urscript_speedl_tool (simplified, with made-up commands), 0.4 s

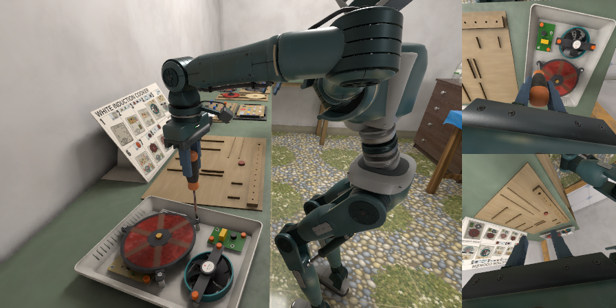R 176 253 1090, -41 70 -59, 83 1 -56, 46. L -94 284 468, 0 100 0, -40 0 -92, 29. Base. Camera 1275, 0 47 88, 100 1 0

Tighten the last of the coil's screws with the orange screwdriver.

right: speedl(in_tool([0.000, 0.000, 0.000, 0.00, 0.00, 0.00]), a=5)
right: rq_move(147)
left: speedl(in_tool([-0.004, 0.004, -0.002, 0.00, 0.01, 2.06]), a=5)
left: rq_move(218)
set_base([0.000, 0.000, 0.000])
